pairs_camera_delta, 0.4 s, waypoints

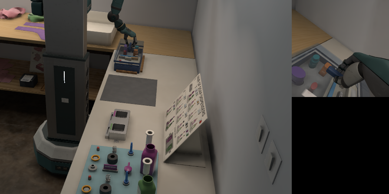R -109 -358 2333, -6 78 62, 99 11 -3, 11, tips 15 35 124, 21 61 125, 5 61 125. Base. Camera 1026, 10 -86 -51

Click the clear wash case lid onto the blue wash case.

position x=+1 y=+5 z=+3 grip=-11 thumb thumb_x=+2 thumb_y=+16 thumb_z=-6 index index_x=+0 index_y=-10 index_z=-3 middle middle_x=+0 middle_y=-7 middle_z=-3 | base forward=+0 left=+0 turn_left=+0.0
